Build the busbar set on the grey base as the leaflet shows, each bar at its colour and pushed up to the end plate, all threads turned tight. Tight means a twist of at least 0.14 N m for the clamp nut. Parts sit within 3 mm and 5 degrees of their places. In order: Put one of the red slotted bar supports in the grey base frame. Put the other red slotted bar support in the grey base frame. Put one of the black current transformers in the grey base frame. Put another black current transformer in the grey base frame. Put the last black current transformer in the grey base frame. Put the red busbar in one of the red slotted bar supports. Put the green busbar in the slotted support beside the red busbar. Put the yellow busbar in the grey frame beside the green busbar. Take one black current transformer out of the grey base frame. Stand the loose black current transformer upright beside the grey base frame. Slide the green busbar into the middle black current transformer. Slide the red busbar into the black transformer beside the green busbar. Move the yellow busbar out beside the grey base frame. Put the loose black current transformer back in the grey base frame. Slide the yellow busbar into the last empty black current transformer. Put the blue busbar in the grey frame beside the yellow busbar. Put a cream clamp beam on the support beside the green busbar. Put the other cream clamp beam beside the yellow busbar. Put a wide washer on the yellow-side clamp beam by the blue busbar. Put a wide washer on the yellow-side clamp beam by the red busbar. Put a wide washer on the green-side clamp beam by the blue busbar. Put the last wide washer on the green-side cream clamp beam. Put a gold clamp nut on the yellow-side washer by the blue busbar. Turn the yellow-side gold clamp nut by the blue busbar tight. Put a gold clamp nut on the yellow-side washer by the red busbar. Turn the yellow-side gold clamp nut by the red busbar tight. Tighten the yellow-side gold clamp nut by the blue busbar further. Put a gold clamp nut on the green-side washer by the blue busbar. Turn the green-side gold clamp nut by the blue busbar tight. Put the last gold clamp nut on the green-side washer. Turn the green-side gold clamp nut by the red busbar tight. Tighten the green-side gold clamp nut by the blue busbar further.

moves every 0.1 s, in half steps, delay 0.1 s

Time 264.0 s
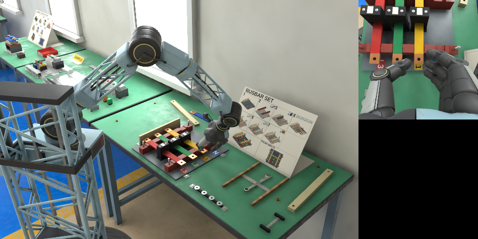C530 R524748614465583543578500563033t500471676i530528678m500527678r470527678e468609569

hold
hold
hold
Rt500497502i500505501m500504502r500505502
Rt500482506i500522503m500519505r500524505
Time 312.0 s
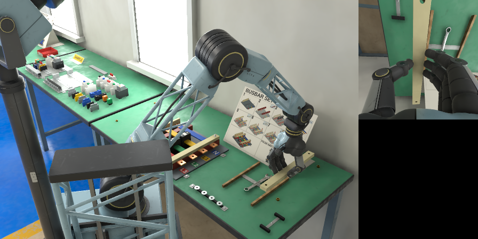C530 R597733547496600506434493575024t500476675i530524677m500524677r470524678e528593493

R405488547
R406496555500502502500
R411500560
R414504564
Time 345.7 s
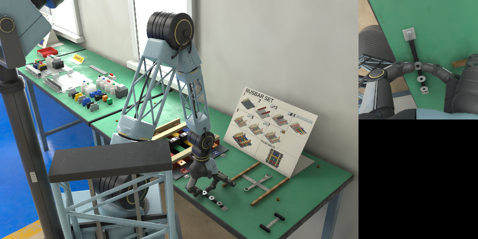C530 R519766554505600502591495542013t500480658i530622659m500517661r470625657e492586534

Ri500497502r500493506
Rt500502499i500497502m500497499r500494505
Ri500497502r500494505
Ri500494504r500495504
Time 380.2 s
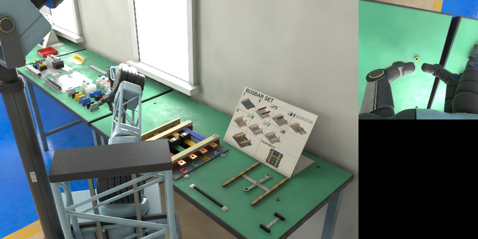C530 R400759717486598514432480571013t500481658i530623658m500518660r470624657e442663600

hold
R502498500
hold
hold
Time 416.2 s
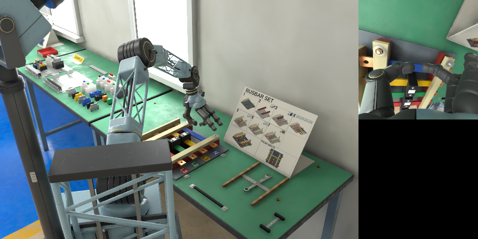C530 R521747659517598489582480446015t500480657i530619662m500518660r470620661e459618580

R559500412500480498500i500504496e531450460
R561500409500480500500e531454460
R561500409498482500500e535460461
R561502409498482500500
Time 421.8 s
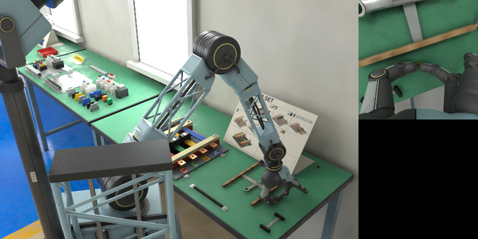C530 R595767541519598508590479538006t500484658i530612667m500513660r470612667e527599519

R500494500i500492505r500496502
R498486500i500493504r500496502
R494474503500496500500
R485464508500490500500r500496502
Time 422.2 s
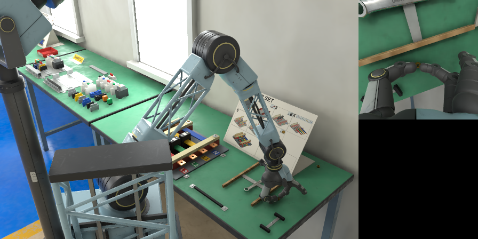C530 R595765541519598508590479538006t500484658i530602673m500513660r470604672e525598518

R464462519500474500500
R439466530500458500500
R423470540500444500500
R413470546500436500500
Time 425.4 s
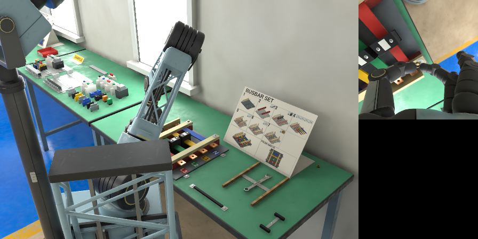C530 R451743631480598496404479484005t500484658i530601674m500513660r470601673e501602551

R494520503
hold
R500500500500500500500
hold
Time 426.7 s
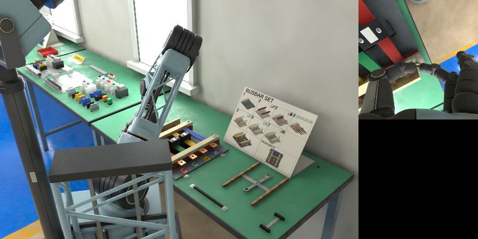C530 R448748633480598495404480480005t500484658i530601674m500513660r470601673e500606557

R500504500
R500506500
R500506500
R500504500
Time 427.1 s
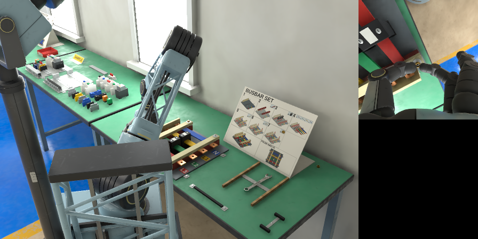C530 R448749633480598495404480480005t500484658i530601674m500513660r470601673e500607557

R500504500
R500506500
hold
hold
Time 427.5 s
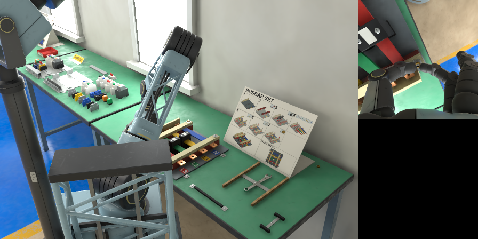C530 R448751633480598495404480480006t500484658i530601674m500513661r470601673e500607558

hold
R500500498500542500500t500504498i500498501m500492495r500497501
R499502496502582500500i500496502r500496502
R499502496502596500500i500496502r500496502
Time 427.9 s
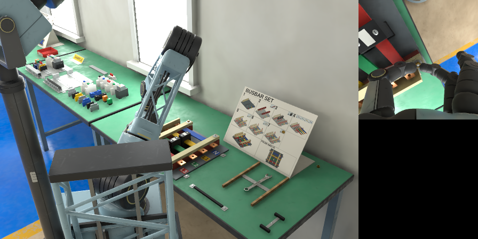C530 R448751633480598497402479492006t500484658i530600674m500513661r470600674e498606557

R499502496500596500500i500496502r500497502
R499502496500592500500
R499502496500584498500
R500502498500578500500
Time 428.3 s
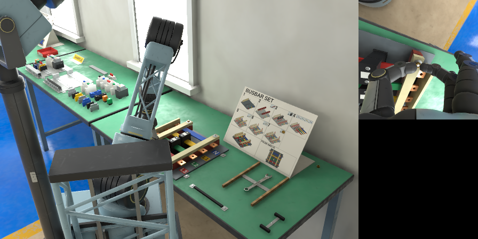C530 R448751633483598512420479557006t500485657i530596676m500514661r470596676e483595553

R500500498500572500500
R500500498500564498500
R500502498498562498500
R500502498500560500500
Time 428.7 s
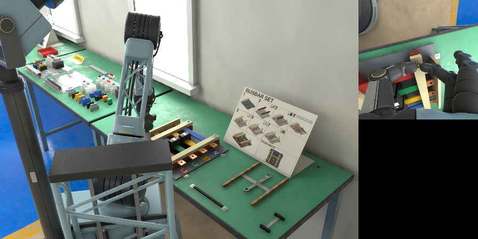C530 R448751633493598519466479592006t500485657i530595676m500514661r470596676e462590552

R500502498500560498500
R500502498500560498500
R500502498500560498500
R500502498500560498500
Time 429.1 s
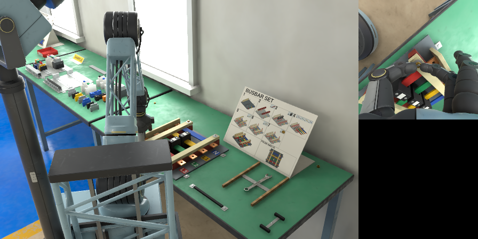C530 R448751633501598521504479598005t500485657i530595676m500514661r470596676e450589552

R500502498498560498500
R500502498500560500500
R500502500500566500500
R500502500500572498500
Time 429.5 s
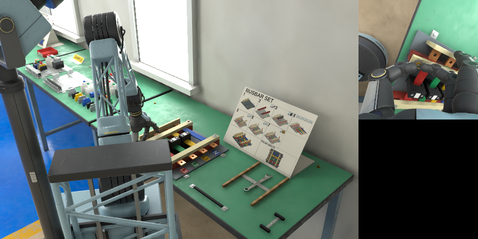C530 R448751633509598518547480586005t500485657i530595676m500514661r470596676e434590552

R500502500498578498500
R500502500500586498500
R500502500500590498500
R500502500500562498500
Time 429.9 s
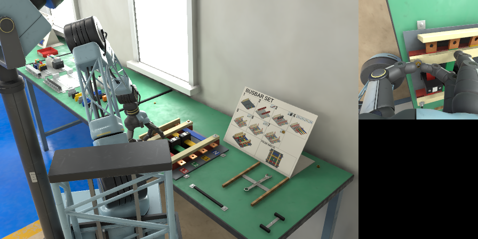C530 R448751633517598509587480545006t500484658i530595676m500513660r470596676e417595554

hold
hold
hold
R502496500m500490494r500499500
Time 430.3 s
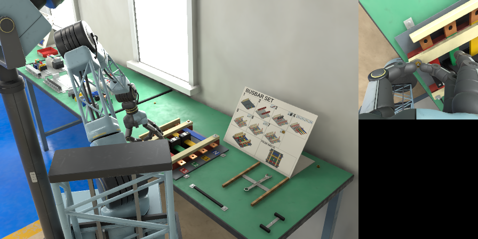C530 R448751633520598504596480520006t500484658i530595676m500513660r470596676e411599555

R502492500t500505498m500489493
R500492500500500500500m500489493
Rt500507496i500499500m500491495
Rt500507496m500497500
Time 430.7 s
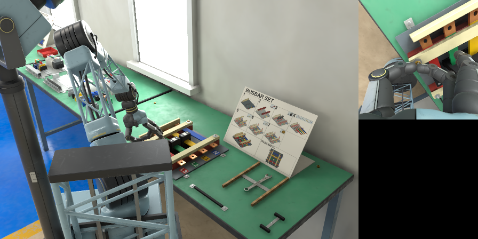C530 R448750633520598504596480520000t500485658i530595676m500505655r470595676e411598554

Rm500497500
Rt500500501i500530481m500504505r500530481
Rt500503501m500501504
Rt500502500i500517489m500503503r500517489
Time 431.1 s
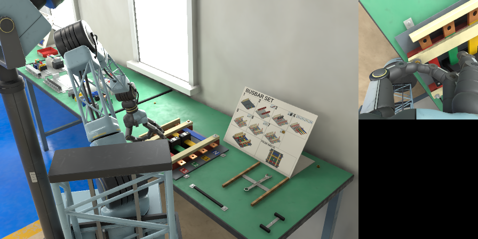C530 R448750633520598504596480520000t500487658i530617664m500508659r470617663e411598554

R500500500500504500500t500500499i500508493m500504501r500507493
R500500498500500500500t500496499m500507500
R500500498500464500500t500494500m500507500r500504496
R502498498500424500500t500494500m500506500
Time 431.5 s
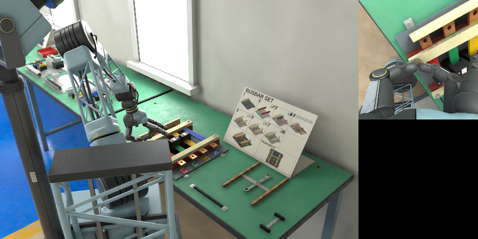C530 R448750633520598506594480529006t500484658i530624657m500514660r470624657e412597554

R504498498500412500500
R502498498500416502500
R500498500500422502500
R502498500500430502500
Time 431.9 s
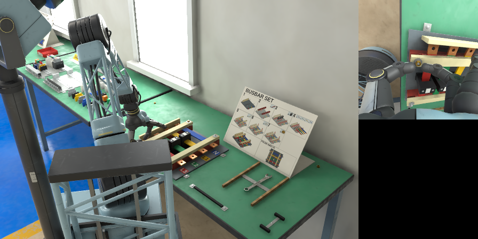C530 R448749633513598516558479579013t500481658i530625657m500517660r470625656e428591552

R502500500500434502500
R502500500500438502500
R502500500500440502500
R502502498500440502500
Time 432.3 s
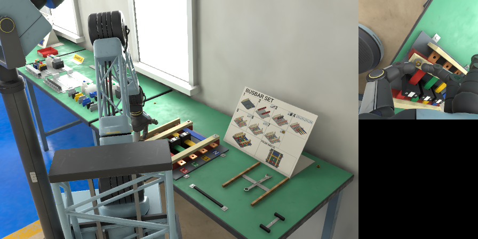C530 R448749633504598520515480597013t500481658i530625657m500517660r470625656e444588551

R502502500500442502500
R502502500500442502500
R502502500500440502500
R502502502500440502500
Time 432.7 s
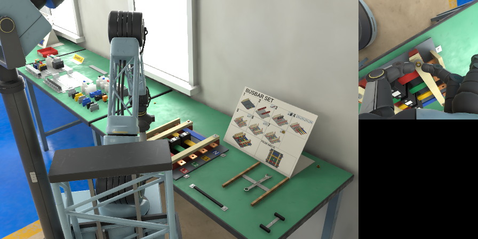C530 R448750633495598520471479594013t500481658i530625657m500517660r470625656e459589552

R502502502498438502500
R502504500498434502500e592522508
R502504502500430502500
R502504502500424502500
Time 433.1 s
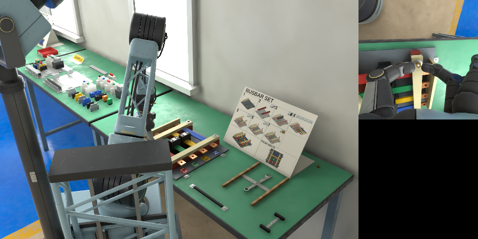C530 R448751633486598515430480569013t500481658i530625657m500517660r470625656e477593553

R500502502500414502500
R502502502500408502500t500503500m500498500
R502502504500404502500t500506500m500495500
R501502504498408500500
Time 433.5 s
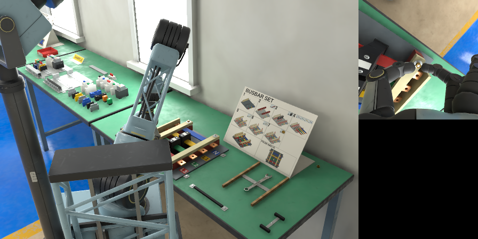C530 R448751633480598503403480509009t500483658i530625657m500515660r470625656e495602556

R500500502498438500500t500504500m500495500
Rt500500499i500500501m500498498r500500501
R498500498500532500500t500501498i500496504m500494496r500497503
R499502496500578500500t500504497i500493506m500491494r500493506
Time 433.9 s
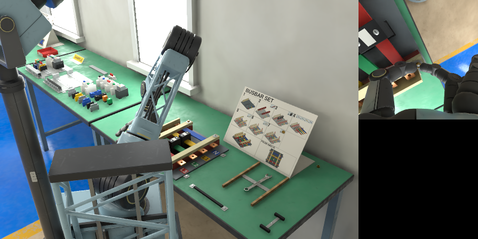C530 R449751633480598498402479492006t500485658i530625657m500514660r470624657e498605557

R499500496500596500500i500491508r500493506
R499500496500598500500t500505498i500490507m500490495r500492506
R499500496500592500500i500493505r500492506
R499500496500584498500i500494504r500492506
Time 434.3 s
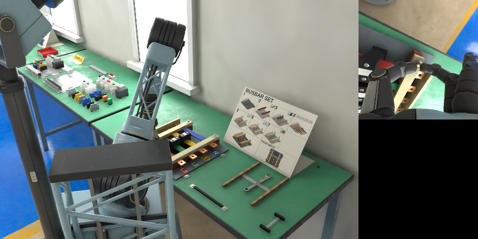C530 R448751633482598510416479550006t500485657i530613667m500514660r470616664e487597554

R499500496500578498500t500505497i500492505r500492505
R500500498500572498500m500489494r500492505
R500502498500566500500i500494504r500492505
R500502498500562500500i500495503r500492505
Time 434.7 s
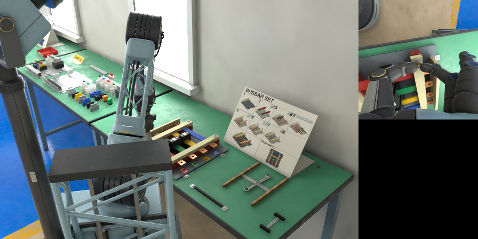C530 R448751633491598518455479587006t500485658i530605672m500514660r470606670e469591553

R500502498500562498500r500492504
R500502498500560498500i500499500r500495502
R500502498500560500500i500499500r500497501
R500502498498560500500i500499500r500497501
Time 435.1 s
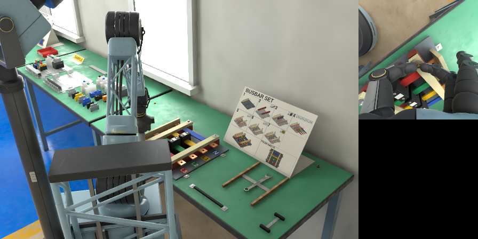C530 R448751633500598521504479598006t500485657i530601674m500514660r470597675e449589552

R502502498498562498500i500497501
R502502498500562498500i500496502
R500502498500562498500
R502502498500566498500i500496501
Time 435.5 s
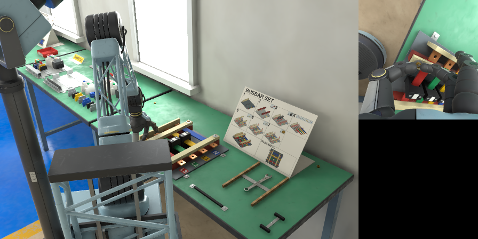C530 R448751633508598519542480589006t500485657i530597675m500514660r470595676e437589553

R500502498500572498500
R502502498500578498500
R502502498500588498500
R500502500500592498500e427538512
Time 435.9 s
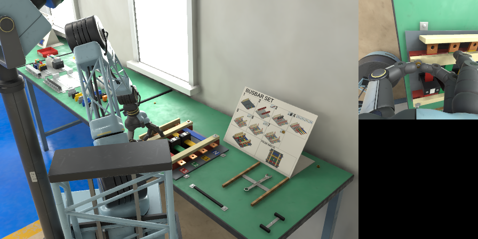C530 R448751633517598511582480553006t500485657i530594676m500514660r470595676e421594553

R500502500500562498500
R502502500500524500500
hold
hold
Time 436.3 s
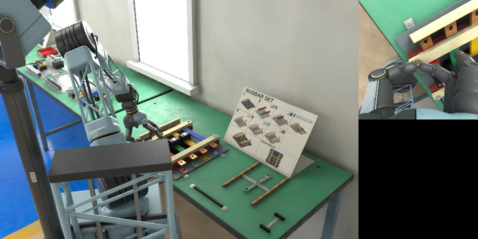C530 R448751633520598504596480520006t500484657i530594676m500514660r470595676e411599555

R500502498500502498500t500503499m500494497
R500502498500500498500t500501500m500499500
R500502498500464500500t500499500m500501500
R502502498500424502500
